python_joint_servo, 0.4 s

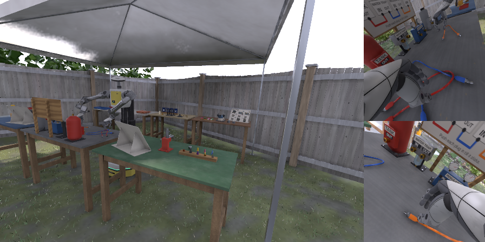R joints 29 71 -49 115 -137 50 -128, 514 -281 88, -3 8 -100, 99 14 -2, 22, tips 15 32 134, 25 70 135, 7 70 136, -11 43 72. L joints 75 66 -110 116 -132 15 -128, 439 169 86, -16 -13 -98, -71 71 2, 24, tips 15 -31 134, 26 -71 136, 7 -71 135, -11 -43 71. Torso joints 835. Base. Camera 1855 1883 586, -90 -40 -19, -41 91 4
right.servo_j([0.503, 1.235, -0.848, 2.005, -2.394, 0.866, -2.234])
right.gripper.move(0.022)
right.move_thumb(0.015, 0.032, 0.134)
right.move_index(0.025, 0.070, 0.135)
right.move_middle(0.007, 0.070, 0.136)
right.move_ring(-0.011, 0.043, 0.072)
left.servo_j([1.315, 1.153, -1.921, 2.028, -2.312, 0.261, -2.241])
left.gripper.move(0.024)
left.move_thumb(0.015, -0.031, 0.134)
left.move_index(0.026, -0.071, 0.136)
left.move_middle(0.007, -0.071, 0.135)
left.move_ring(-0.011, -0.043, 0.071)
torso.move(0.835)
base.move(0.000, 0.000, 0.000)

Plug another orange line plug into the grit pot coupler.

right.servo_j([0.489, 1.215, -0.857, 1.987, -2.419, 0.855, -2.231])
right.gripper.move(0.025)
right.move_thumb(0.015, 0.030, 0.134)
right.move_index(0.025, 0.072, 0.135)
right.move_middle(0.007, 0.072, 0.136)
left.move_thumb(0.016, -0.030, 0.134)
left.move_index(0.026, -0.070, 0.136)
left.move_middle(0.007, -0.071, 0.136)
left.move_ring(-0.011, -0.044, 0.071)
